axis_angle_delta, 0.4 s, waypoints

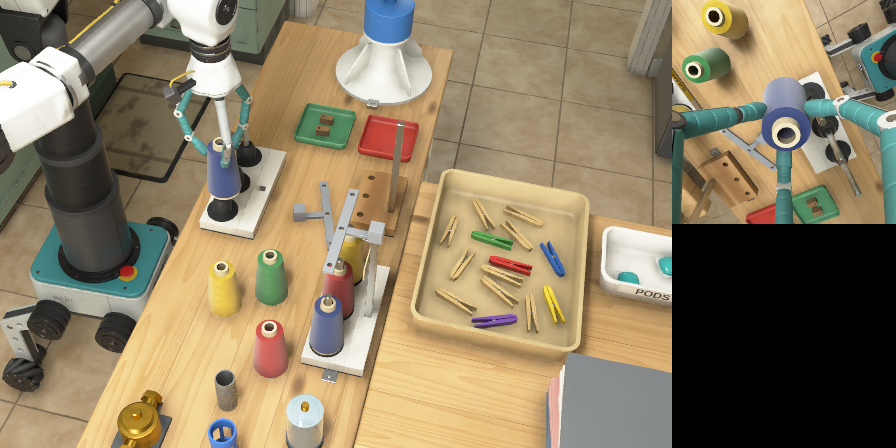R 427 -247 235, 0 0 -100, -49 87 0, 39, tips 0 -24 199, 24 14 200, -22 13 199. Base. Camera 778 -1217 1214, -10 65 -75, 98 19 3

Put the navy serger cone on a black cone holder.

position: -2.7 5.6 2.1; rotation: -0.07 0.04 -1.00 2.3; gripper: 2.4; thumb: 0.0 1.0 -0.2; index: -1.7 -0.8 -0.5; middle: 1.6 -0.8 -0.5
base: 0.0 0.0 0.0
